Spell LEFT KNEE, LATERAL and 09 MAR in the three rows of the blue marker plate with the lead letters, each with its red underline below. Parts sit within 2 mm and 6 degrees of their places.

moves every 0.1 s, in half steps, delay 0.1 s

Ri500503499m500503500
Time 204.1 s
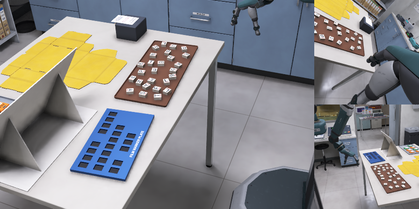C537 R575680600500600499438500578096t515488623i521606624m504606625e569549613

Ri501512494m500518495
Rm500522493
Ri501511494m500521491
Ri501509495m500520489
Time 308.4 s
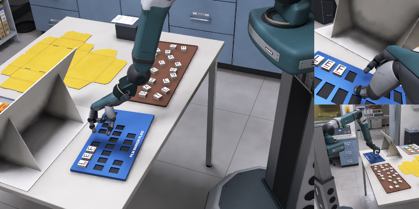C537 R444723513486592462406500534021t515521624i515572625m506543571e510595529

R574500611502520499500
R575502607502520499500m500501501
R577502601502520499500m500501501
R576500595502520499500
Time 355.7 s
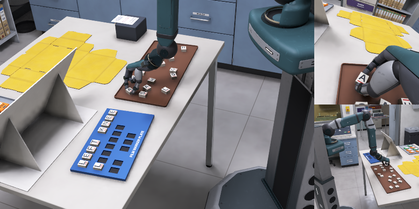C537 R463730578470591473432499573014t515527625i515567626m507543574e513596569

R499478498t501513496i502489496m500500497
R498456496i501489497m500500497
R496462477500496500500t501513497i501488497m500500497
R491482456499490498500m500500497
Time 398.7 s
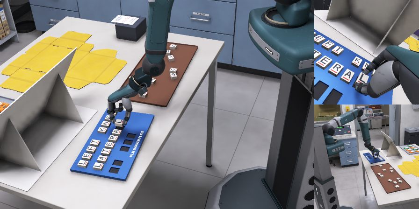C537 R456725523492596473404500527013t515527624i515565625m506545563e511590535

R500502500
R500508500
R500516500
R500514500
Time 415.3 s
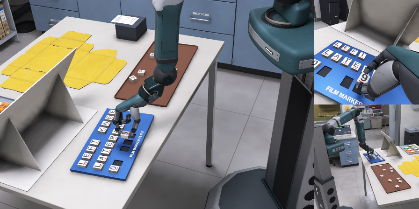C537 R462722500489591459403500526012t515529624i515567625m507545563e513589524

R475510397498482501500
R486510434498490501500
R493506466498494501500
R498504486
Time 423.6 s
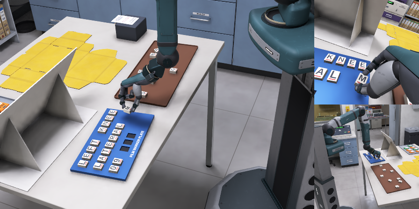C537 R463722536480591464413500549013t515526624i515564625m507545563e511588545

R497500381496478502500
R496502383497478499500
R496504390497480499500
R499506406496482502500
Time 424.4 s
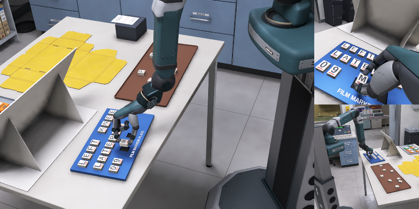C537 R462725497489590457403501526013t515526624i515564625m507545563e513592521

hold
hold
R498508501
R496514502498502501500
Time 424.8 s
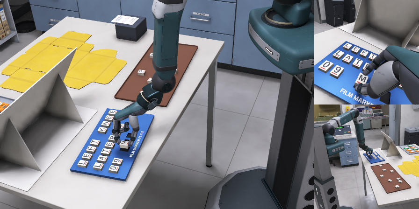C537 R462725497489590457403500525013t515526624i515564625m507545563e513592520

R496512502
R498508501
R500508500
R501510502
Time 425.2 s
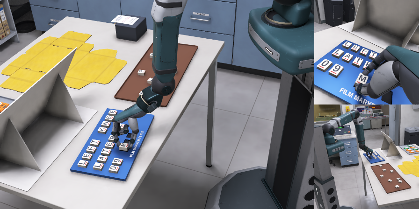C537 R462727497488589456404500526013t515526624i515564625m507545563e512595520

hold
hold
hold
Rt501507499i501494499
Rt500499500i500499500
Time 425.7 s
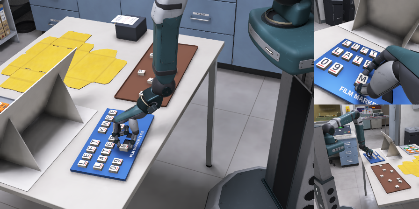C537 R462728497488589456404500526014t515526624i515563625m507545563e512596520

Rt500498500i500502500
Rt500496500i500504500
Rt500496500i500504500
hold
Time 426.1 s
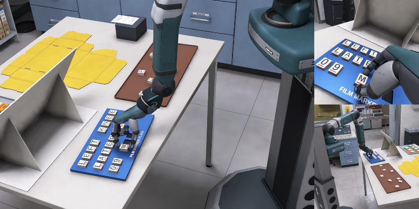C537 R462728497488589456404500526018t515523624i515567625m507545563e512596520

hold
hold
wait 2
R500492500
R500474500
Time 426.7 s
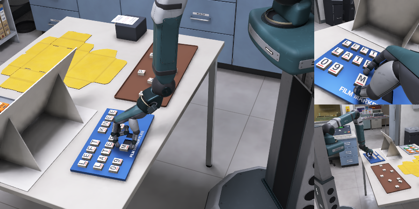C537 R462728497488589456404500526022t515520624i515569625m507545563e512596520

R503470516500502500500t500501500i500502500m500499504
R510480546502508499500i500503500m500498507
R520490583502514499500m500498507
R530496616504520498500m499500506
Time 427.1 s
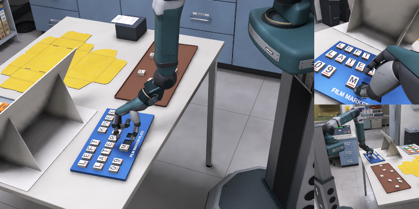C537 R463723504487590457405500530021t515521624i515571625m507543568e513591522

R539498634504524498500m499501505
R540498638504526498500m500500502
R542500637505526498500m500500502
R543500634505526498500
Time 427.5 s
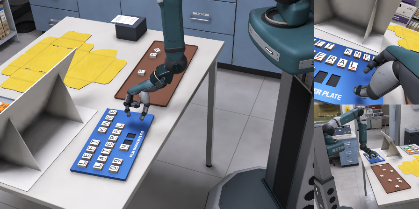C537 R470723528481591462411500545022t516521624i515572625m506543573e511588538

R544500631505528498500
R544500627505528498500
R540500622505526498500
R538500619505526496500
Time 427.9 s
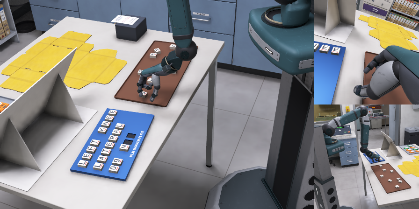C537 R481723559475592470423500564021t516521624i515572625m506543574e513587557

R538500619505526496500
R538500619505526496500
R537500621505526496500
R536500622505526496500
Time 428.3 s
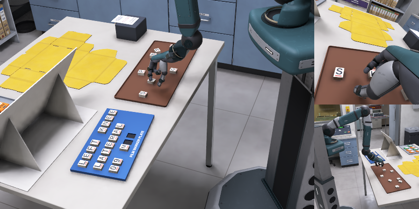C537 R488723584473594478437500578021t516521624i515572625m506543574e519587575

R536500624505526496500
R538500628503526497500
R541500629502526495500
R543502628502524495500
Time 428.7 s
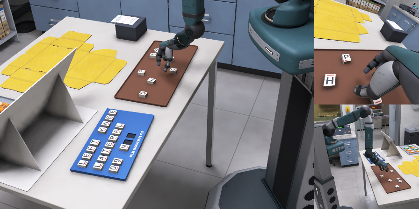C537 R495723607472595484451500587021t516521624i515572625m506543574e529586590

R539506616503520497500
R534510594503516497500
R525510565503510497500
R516508539502506499500
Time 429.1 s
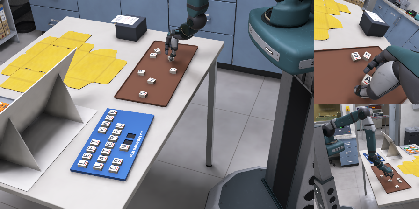C537 R503725633473596490466500594021t516521624i515572625m506543574e538587602

R509504520
hold
hold
R503500501500500500500
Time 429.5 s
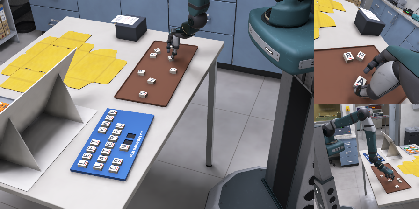C537 R504725637473596491468500595021t516521624i515572625m506543574e540589604

hold
R500500500
R500502500t500505500i500495500
R500516500
R500530500t500505500i500495500
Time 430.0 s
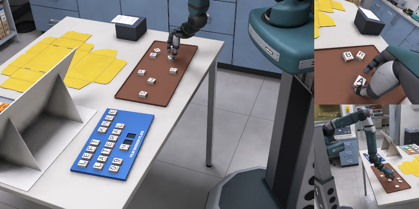C537 R505726637473596491468500595018t516523624i515570626m506543574e540589604

R498522501t500504500i500495500
Rt500504500i500495500
R502500499i500496499
R502496499t500508497i501491497m500500498
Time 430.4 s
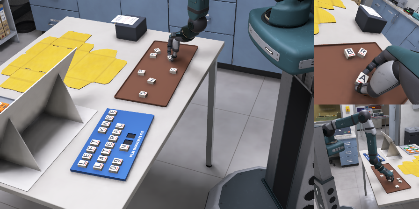C537 R504729637473596491468500595013t516526625i515567626m506543574e540593605

R500476500t501513496i502487496m500500497
R498458496m500500497
R490464474500496500500t501513497m500500497
R482482445500490500500m500500497
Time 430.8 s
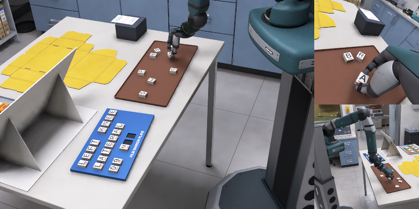C537 R504724636473596491467500594012t516527624i516565625m506543571e540588604

R470492415500484500500m500500497
R464496391498478501500
R460498378499476503500m500500497
R460500373499474503500
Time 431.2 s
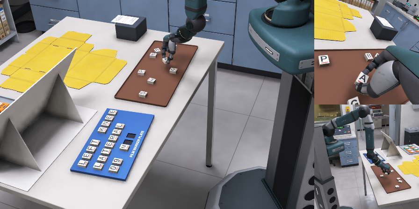C537 R498722617474596487455500589012t516527624i516565625m506543568e534585596

R462500377498474501500m500500497
R463500380496474502500
R463500380497474503500
R464500382499472503500m500501498
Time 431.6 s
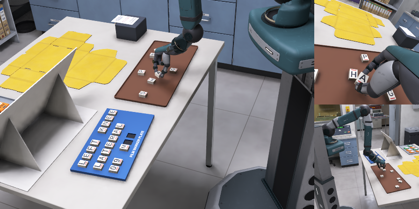C537 R491722591476595481438500579012t516527624i516565625m506543564e524585583

R463500385498472501500
R463500385496472502500
R461500386496472502500
R461500386496472502500
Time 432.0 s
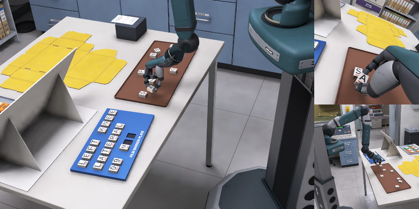C537 R484722569479595476425500566012t516527624i516565625m506544563e516585567

R460500382496472502500
R459500380496472502500
R459500376496472502500
R459498371496472502500
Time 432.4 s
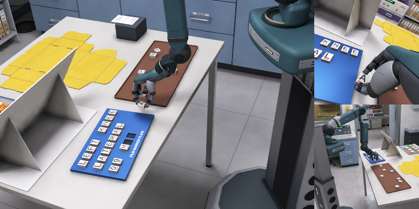C537 R475722541484594470411500547012t516527624i516565625m506544563e513585549

R461500371496474502500
R465504373496476502500
R471508392498480501500
R480510417498484501500
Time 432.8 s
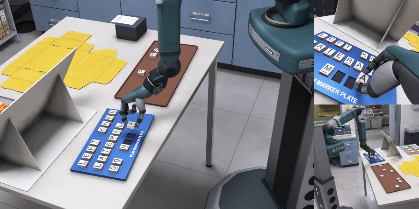C537 R467723515490593466404500529012t516527624i516565625m506544563e512587531

R489508446498490501500
R493506470
R496502486500498500500
hold
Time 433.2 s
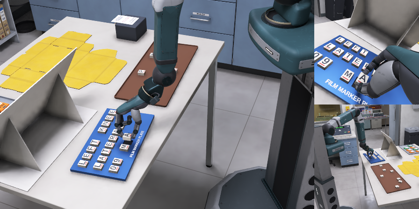C537 R465724505492593464403500522012t516527624i516565625m506544563e513590524

hold
hold
R502510499498502501500
R503516501496504500500
R503514501
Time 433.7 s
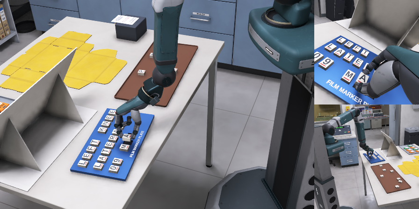C537 R465725504492593464403500522012t516527624i516565625m506544563e512591524

R501510502
R500508500
R500508500
hold
